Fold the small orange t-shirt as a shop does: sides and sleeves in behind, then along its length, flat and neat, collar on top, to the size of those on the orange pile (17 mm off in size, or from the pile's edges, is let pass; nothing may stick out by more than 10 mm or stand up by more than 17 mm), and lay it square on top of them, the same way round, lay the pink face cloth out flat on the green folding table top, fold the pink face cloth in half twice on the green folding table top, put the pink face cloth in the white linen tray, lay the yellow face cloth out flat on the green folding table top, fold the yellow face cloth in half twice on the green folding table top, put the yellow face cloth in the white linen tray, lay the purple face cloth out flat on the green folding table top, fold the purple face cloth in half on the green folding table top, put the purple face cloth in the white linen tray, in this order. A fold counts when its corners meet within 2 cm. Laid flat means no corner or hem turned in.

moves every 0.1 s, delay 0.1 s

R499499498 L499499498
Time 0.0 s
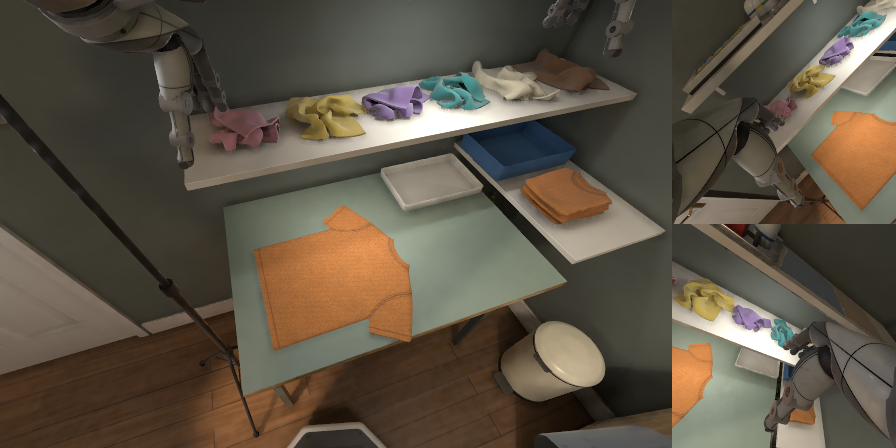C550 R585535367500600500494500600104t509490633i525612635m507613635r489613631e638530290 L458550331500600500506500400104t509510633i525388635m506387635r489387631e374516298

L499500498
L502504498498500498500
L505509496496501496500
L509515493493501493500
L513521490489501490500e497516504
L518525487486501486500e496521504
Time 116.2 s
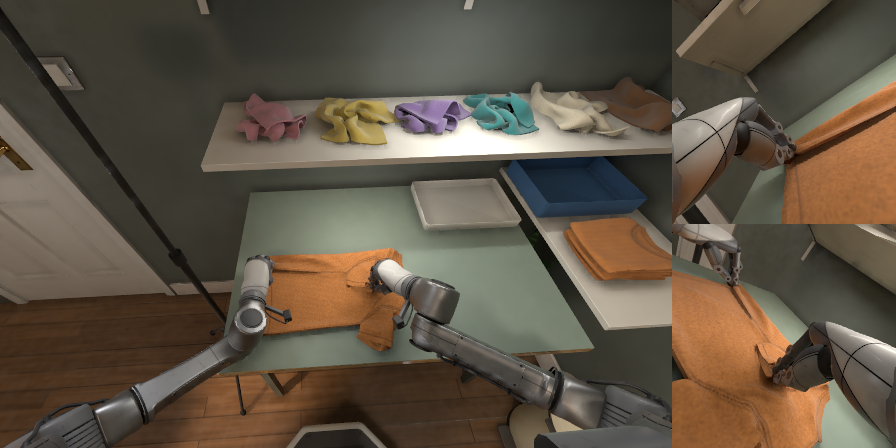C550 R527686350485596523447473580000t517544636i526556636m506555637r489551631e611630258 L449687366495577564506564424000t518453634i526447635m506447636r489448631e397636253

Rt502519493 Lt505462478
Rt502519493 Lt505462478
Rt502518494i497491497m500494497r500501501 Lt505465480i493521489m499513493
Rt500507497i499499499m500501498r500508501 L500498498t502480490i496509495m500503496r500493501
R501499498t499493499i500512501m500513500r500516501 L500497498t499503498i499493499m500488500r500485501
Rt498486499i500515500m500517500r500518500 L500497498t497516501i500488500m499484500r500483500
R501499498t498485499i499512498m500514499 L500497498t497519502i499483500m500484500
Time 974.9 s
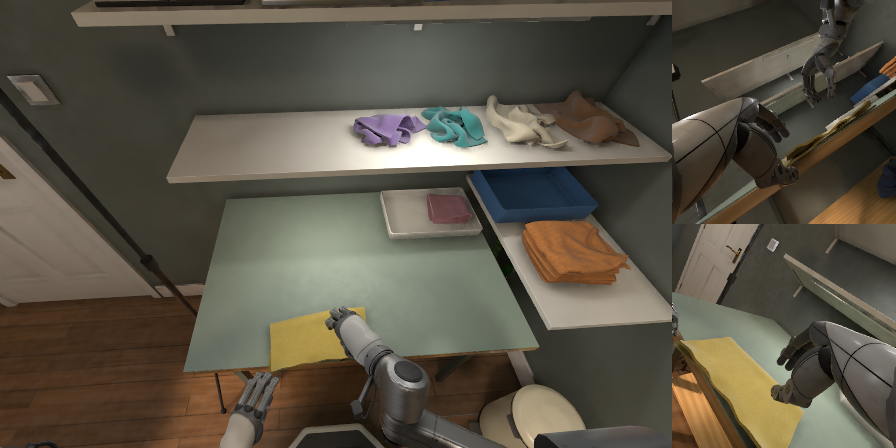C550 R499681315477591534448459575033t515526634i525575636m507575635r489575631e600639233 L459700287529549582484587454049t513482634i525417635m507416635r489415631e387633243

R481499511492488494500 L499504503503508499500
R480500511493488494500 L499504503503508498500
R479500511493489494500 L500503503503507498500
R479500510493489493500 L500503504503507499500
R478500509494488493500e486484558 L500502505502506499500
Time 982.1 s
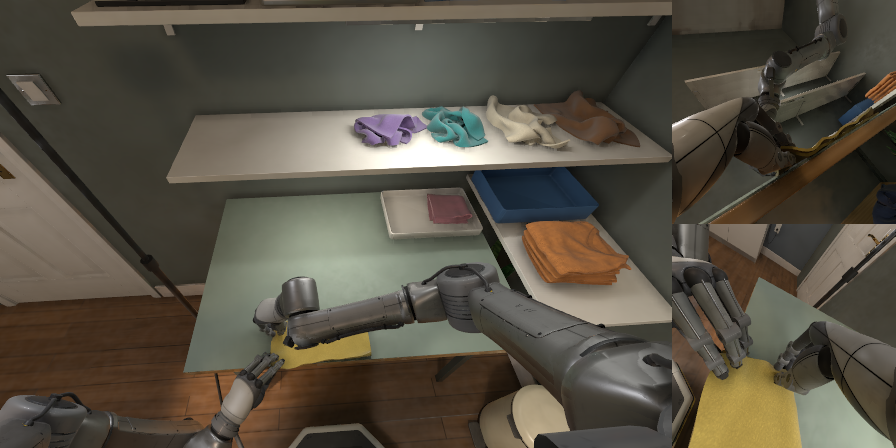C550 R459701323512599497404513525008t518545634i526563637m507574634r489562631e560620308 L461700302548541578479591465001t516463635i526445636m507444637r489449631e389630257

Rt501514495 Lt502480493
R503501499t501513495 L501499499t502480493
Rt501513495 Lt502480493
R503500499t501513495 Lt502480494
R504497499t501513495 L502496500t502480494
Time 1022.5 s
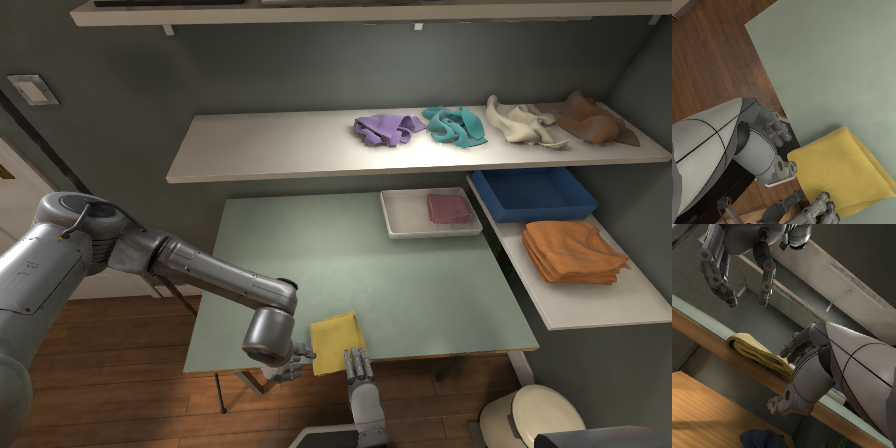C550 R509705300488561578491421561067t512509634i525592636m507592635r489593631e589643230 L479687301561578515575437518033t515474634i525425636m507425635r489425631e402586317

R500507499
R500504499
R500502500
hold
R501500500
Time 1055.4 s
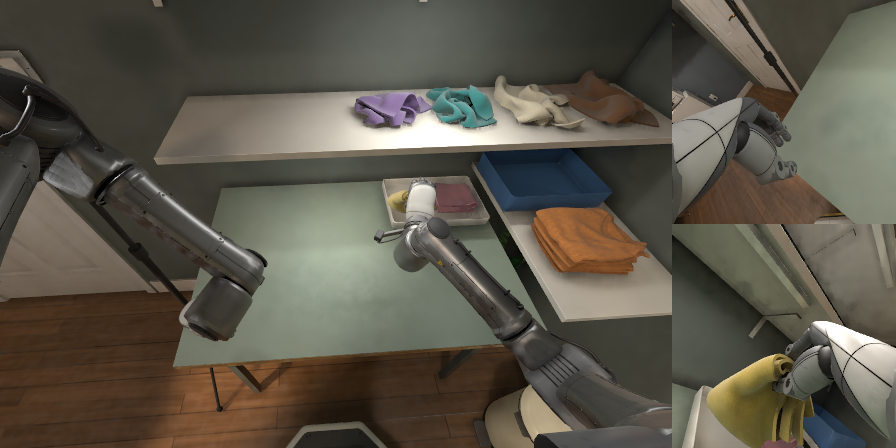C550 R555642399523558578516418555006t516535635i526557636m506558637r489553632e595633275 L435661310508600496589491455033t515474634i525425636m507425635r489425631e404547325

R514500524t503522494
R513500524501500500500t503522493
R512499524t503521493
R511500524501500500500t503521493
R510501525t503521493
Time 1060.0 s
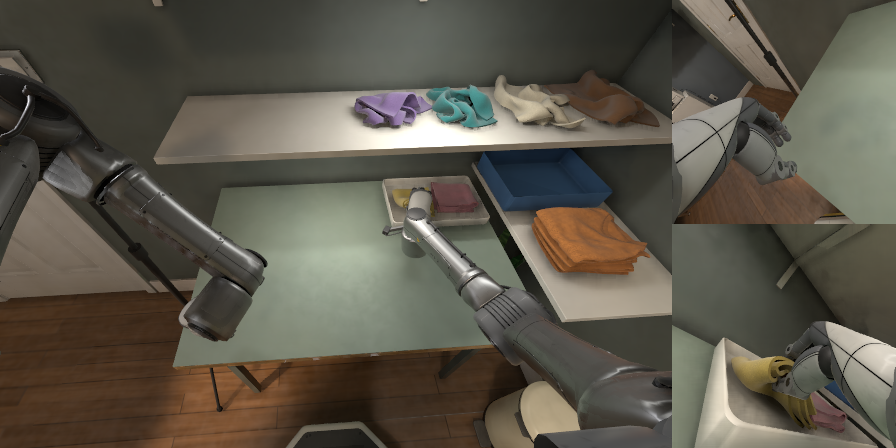C550 R567678427521567572519425564006t516535636i526557636m506558637r489553632e577627297 L435661310508600496589491455033t515474634i525425636m507425635r489425631e404547325

R498502499t503522493
R498500499499500501500t503522493
Rt503522493
R500499498500500500500t503522493
Rt503522493
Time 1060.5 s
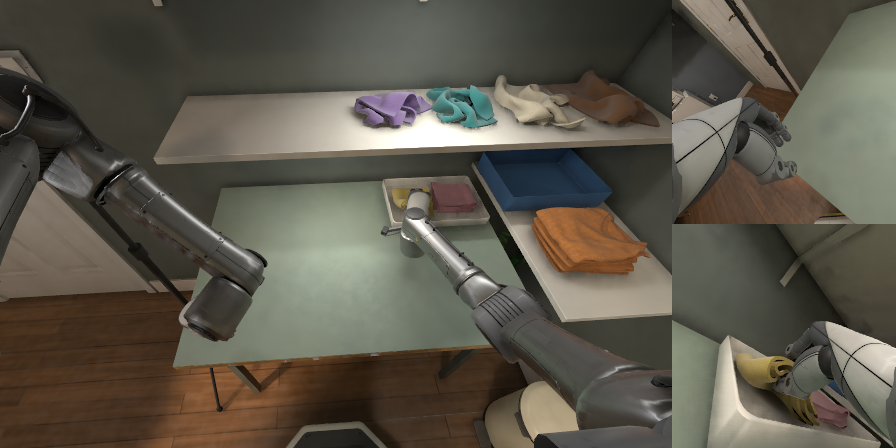C550 R565680427520568570520427565006t516535636i526556636m506558637r489553632e576626298 L435661310508600496589491455033t515474634i525425636m507425635r489425631e404547325

Rt503522493
R500498500t503521494i497488496r500499500
R500498501499500500500t501512496i499497499m500500498r500506500
R501498503498500501500t499498498i500513501m501513499r500515501
R501498504497500501500t498489498i500520500m500520500r500524500
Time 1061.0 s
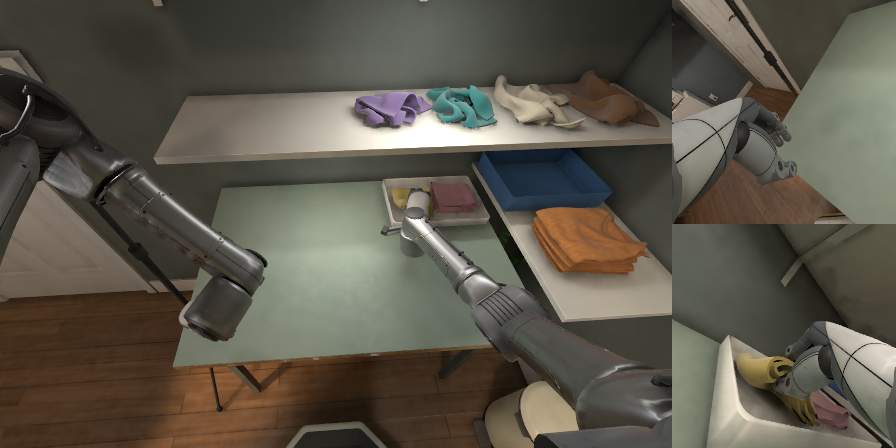C550 R566680428520569570520427566008t516534636i526558637m506560636r489556632e576626298 L435661310508600496589491455033t515474634i525425636m507425635r489425631e404547325

R501497504496500501500t498487499i499520498m500518499r500517500
R501496504495500501500i499513498m500510499r500509499
R501496503495500501500t499497500i499505499m500503499r500505499
R500497501496500502500r500503499
R499498498496500502500i500499500m500499500
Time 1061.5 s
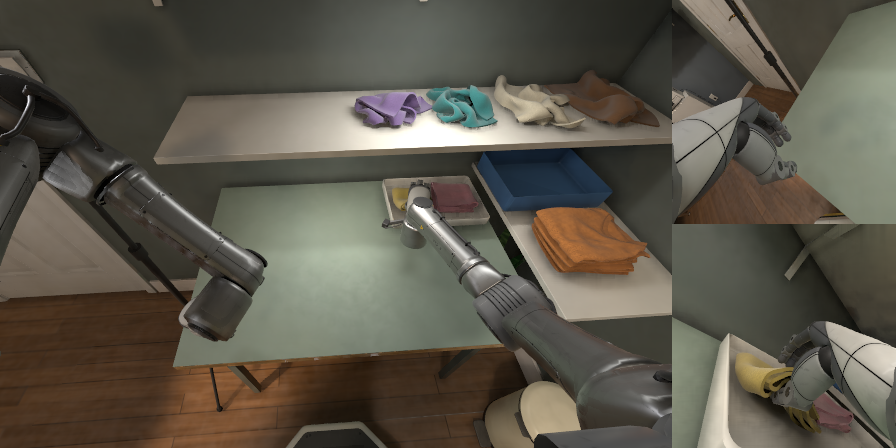C550 R566679430519574564521433571041t514522634i525580635m507580635r489577632e577623301 L435661310508600496589491455033t515474634i525425636m507425635r489425631e404547325

R499499494496500501500
R498500491496500501500
R498500490495500502500
R498499490495500502500
R497499489497499501500
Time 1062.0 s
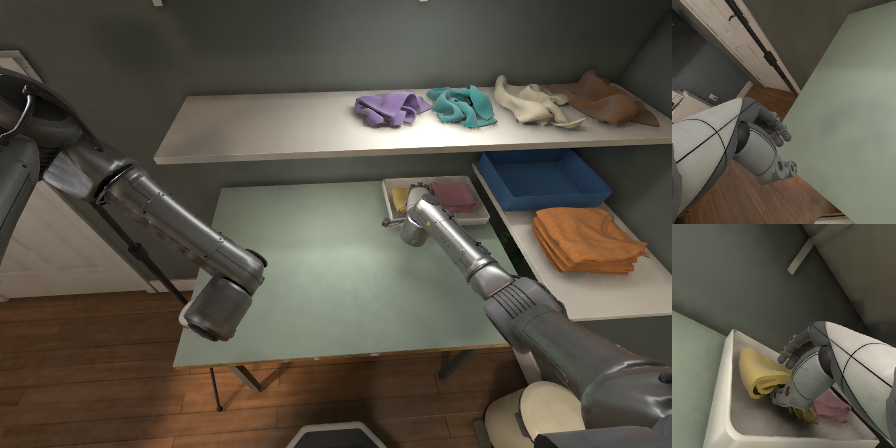C550 R565680427517580557523440577040t514522634i525579635m506579635r489579631e581623300 L435661310508600496589491455033t515474634i525425636m507425635r489425631e404547325

R498498488498499500500
R498497489498500501500
R497495490498500501500
R497492491
R498490494
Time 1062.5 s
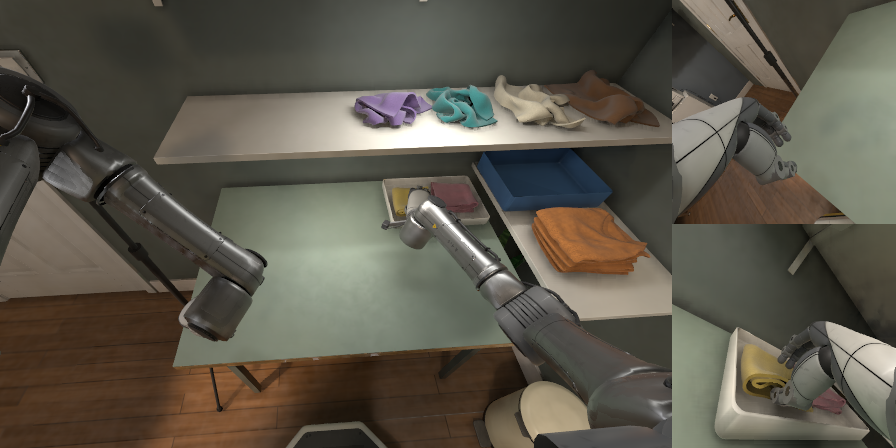C550 R563679421516583554524444579040t514522634i525579635m506579635r489579631e585624296 L435661310508600496589491455033t515474634i525425636m507425635r489425631e404547325

R499493497
hold
hold
hold
R499496495
R498493491
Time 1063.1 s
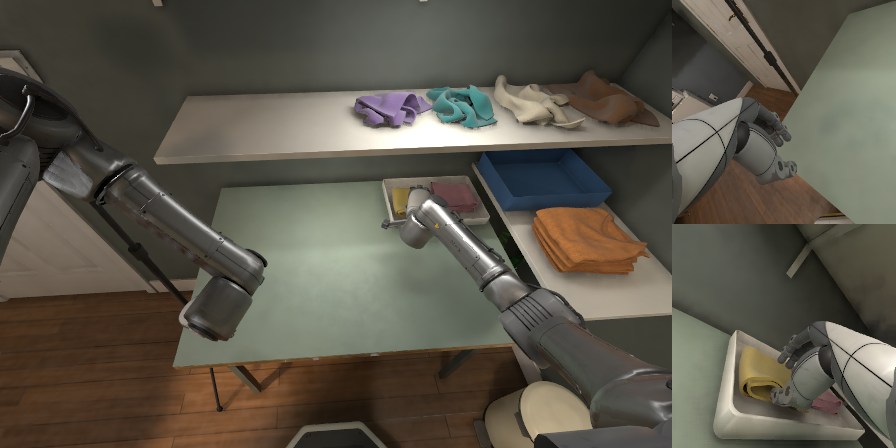C550 R563677420516583554524444579040t514522634i525579635m506579635r489579631e587625295 L435661310508600496589491455033t515474634i525425636m507425635r489425631e404547325

R498490488
R497487487502500500500
R497485487503500499500
R496486487503500499500
R495485488503500499500
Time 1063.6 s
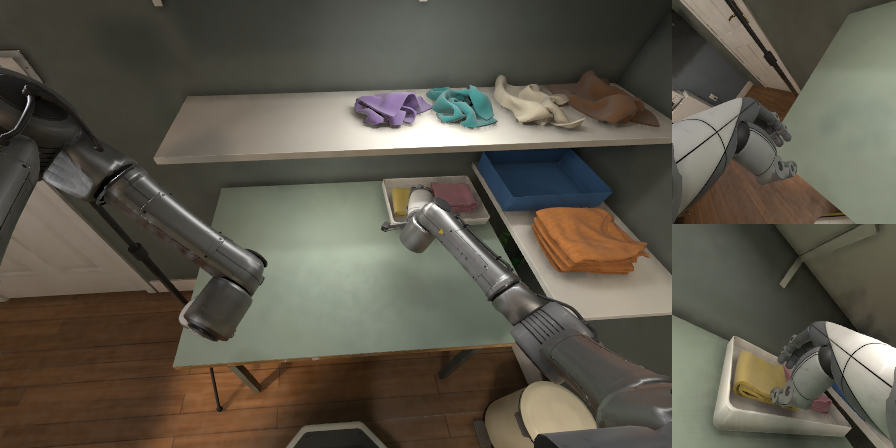C550 R562671414516581556523441578040t514522634i525579635m506579635r489579631e591627290 L435661310508600496589491455033t515474634i525425636m507425635r489425631e404547325

R495486487503500499500
R495487487503500499500
R495488487503500499500
R494488486503500499500
R494489485503500499500
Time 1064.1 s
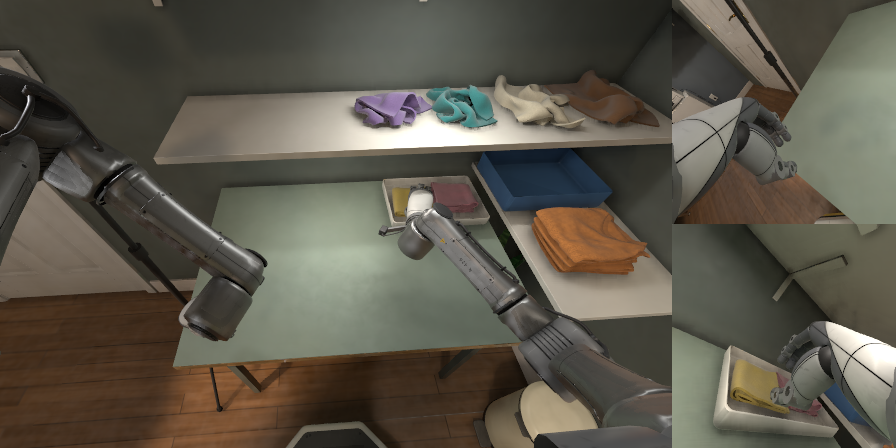C550 R559664408517578560522437575040t514522634i525579635m506579635r489579631e594629284 L435661310508600496589491455033t515474634i525425636m507425635r489425631e404547325

R494490485504499499500
R493490486504499499500
R493491485503499499500
R492490485503499499500e499506489
R492491484503499499500e498507488
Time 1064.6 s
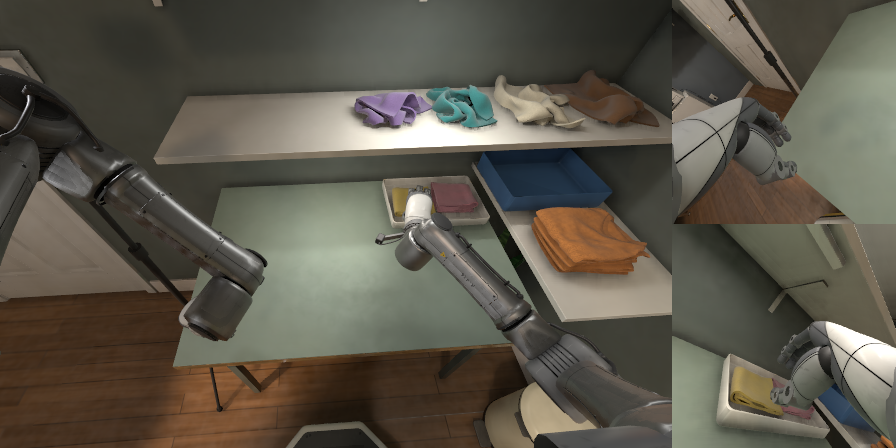C550 R555658400518573566520432571040t514522634i525579635m506579635r489579631e596632278 L435661310508600496589491455033t515474634i525425636m507425635r489425631e404547325

R492492484504498499500
R491493483504498499500
R491493484503499499500
R492494485503499499500
R492495487503498499500
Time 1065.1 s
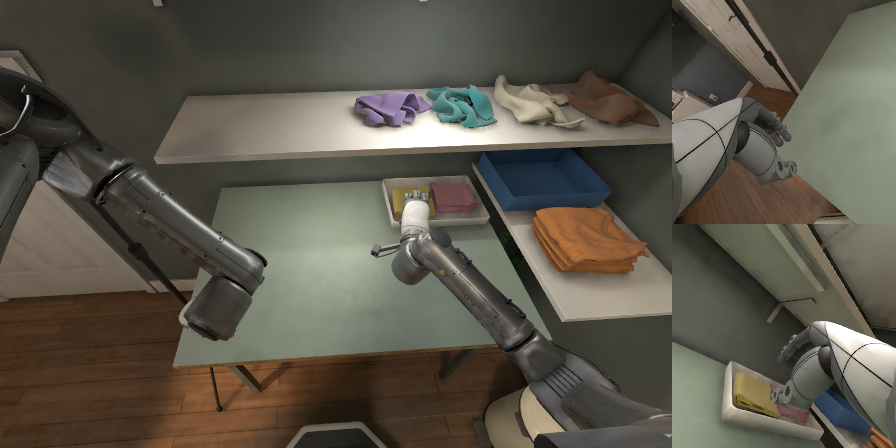C550 R550654391517569570517428567040t514522634i525579635m506579635r489579631e596635270 L435660310508600496589491455033t515474634i525425636m507425635r489425631e404547325

R493497489
R495498492501499500500
R498498495
hold
R500499499
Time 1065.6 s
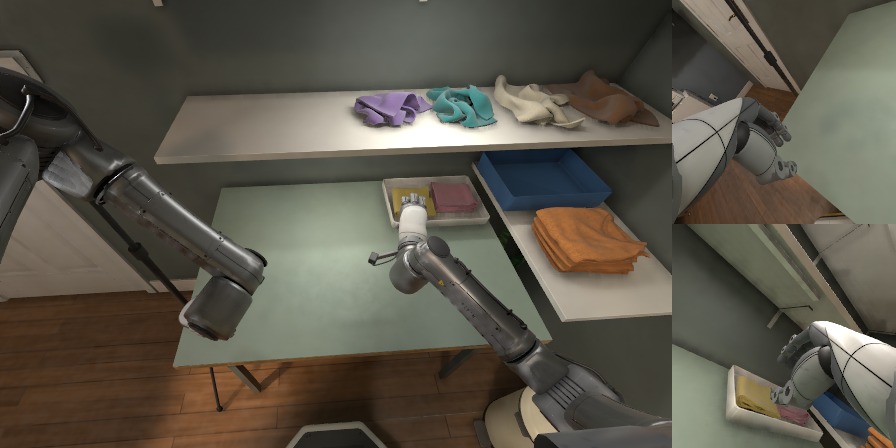C550 R548653388516567572515426565040t514522634i525579635m506579635r489579631e596636267 L435661310508600496589491455033t515474634i525425636m507425635r489425631e404547325

hold
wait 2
R499497492501499500500t500502500i500498500m500498500r500498500
R499494484503498500500t500505499m500499500
R499492477504498499500t500501500i500500501r500499500
R499491472504497499500t500501500i501500500
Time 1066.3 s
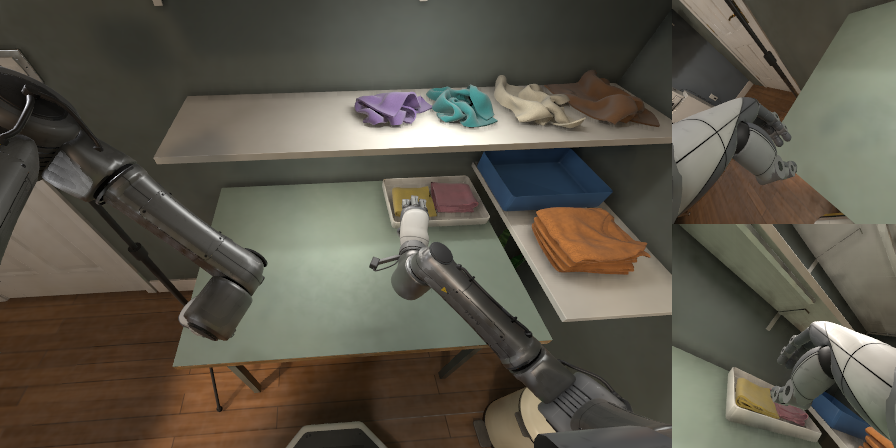C550 R548651383515565575513424564036t514525634i525577635m506577635r489577631e597636264 L435661310508600496589491455033t515474634i525425636m507425635r489425631e404547325

R498491470504497499500t500506499i500497499m500498500
R498492471505497499500t500501500i500498499m500500501
R499493478504498499500t500499500m500499500
R499495485502499500500i500501501
hold
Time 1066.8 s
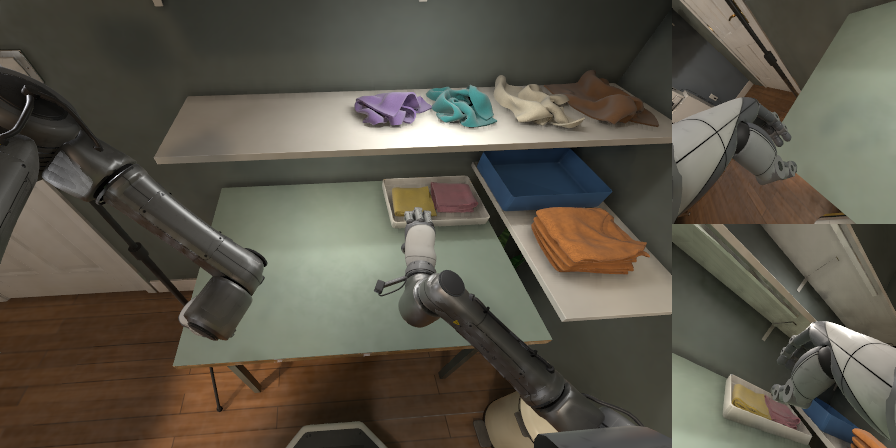C550 R547647370512559580509419559034t515526634i525576635m506577635r489578631e602637252 L435660310508600496589491455033t515474634i525425636m507425635r489425631e404547325

R499499498501500500500
R500499499
hold
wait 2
R499500499
R499501499
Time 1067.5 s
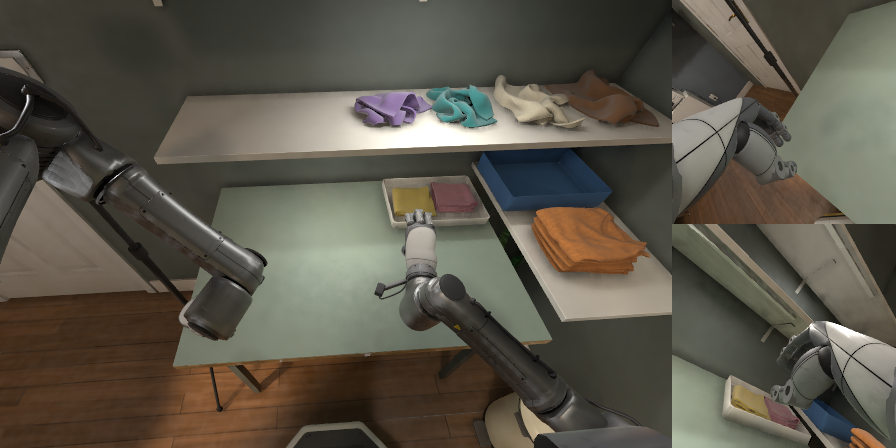C550 R547647369512559580509419558035t514525634i525577636m506576635r489578631e602637250 L435661310508600496589491455033t515474634i525425636m507425635r489425631e404547325

R500500499
hold
hold
hold
R500497499e498498500 L500497499
R500490499e498492500 L500491499e500491500
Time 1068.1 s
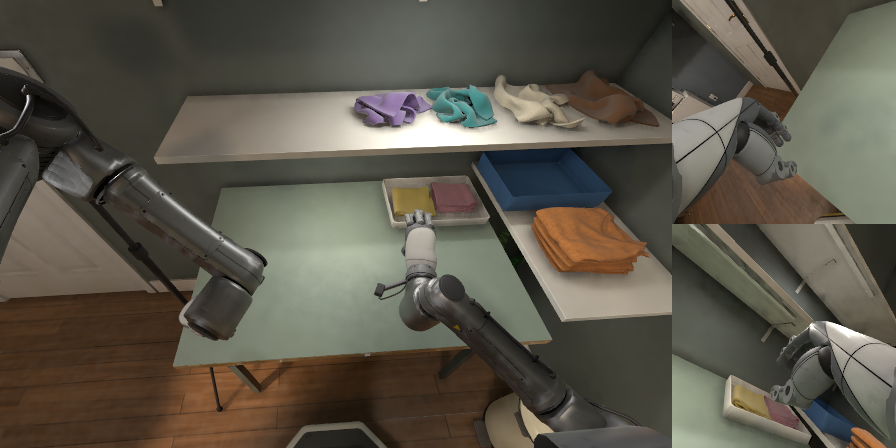C550 R547647369512559580509419558035t514525634i525577636m506576635r489578631e602637250 L435661310508600496589491455033t515474634i525425636m507425635r489425631e404547325

R499482499e499484501 L500483499e500483500
R499476499e500479503 L500477499e499478500
R500474499e501478503 L500474499e499475499
R500476499e501479502 L500475499e499476499
R500481499e499480501 L500481499e500481500
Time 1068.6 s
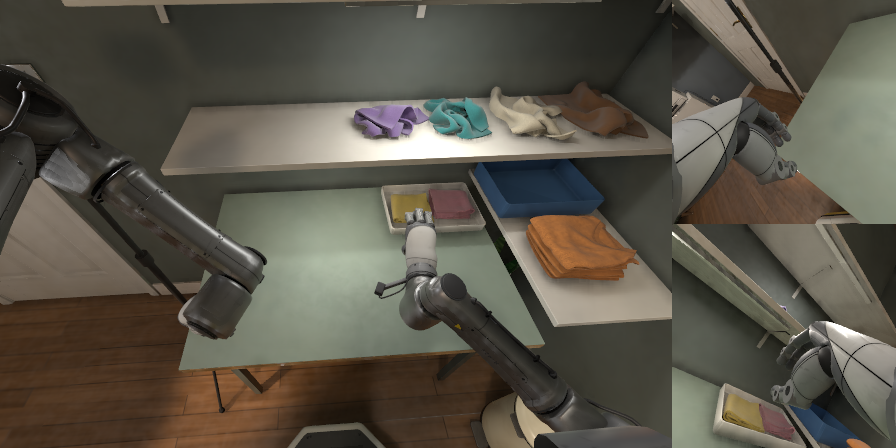C550 R547646369512559580509419558035t514525634i525576636m506576635r489578631e602637250 L435659310508600496589491455033t515474634i525425636m507425635r489425631e404546325

R500488499e497484500 L499489499e501489501
hold
hold
hold
hold
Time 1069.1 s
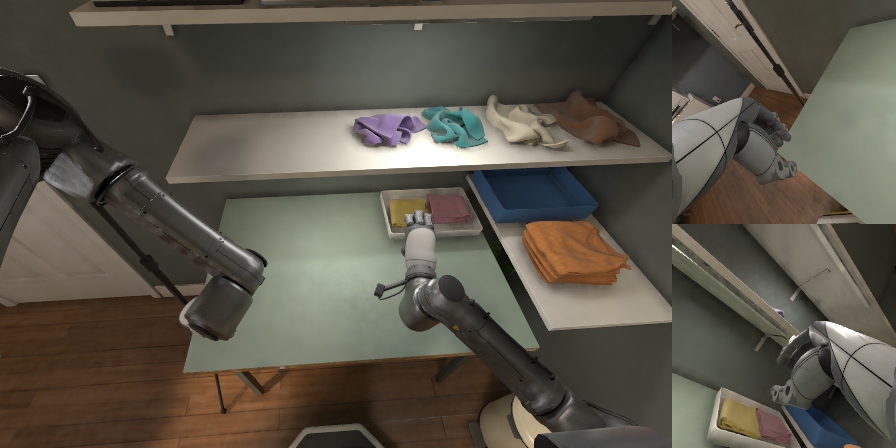C550 R547647369512559580509419558035t514525634i525576636m506576635r489578631e602637249 L435661310508600496589491455033t515474634i525425636m507425635r489425631e404547325

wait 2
R498495500502499500500
R495490502505497501500
R492484505508495502500
R488479506510492503500e505496510
R483474506513489504500e507494513
